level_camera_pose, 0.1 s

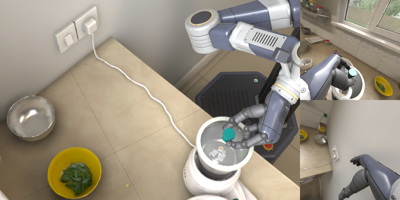R 41 648 833, 0 100 0, -100 0 -3, 96, tips 15 -12 123, 21 106 124, 4 106 125, -13 107 122, -28 104 102. L 194 787 350, -79 61 -7, -8 2 100, 10, tips 16 -29 124, 16 -64 125, 7 -45 63, -10 -43 55, -22 -42 51. Camera 1072, 2 87 49, 100 -2 0
R510662458500600500400500497096t500500500i500500500m500500500r500500500l500500500 L548697338421561493492502600010t500500500i500500500m500500500r500500500l500500500

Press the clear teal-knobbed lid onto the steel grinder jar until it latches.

L548695338421561493492502600035t500519501i499481500m500501506r500502506l500502505
